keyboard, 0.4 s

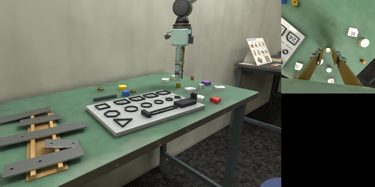R 207 234 1041, 0 100 0, 38 0 92, 38. Base. Camera 1153, 0 31 95, 100 0 0

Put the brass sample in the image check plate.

> f29
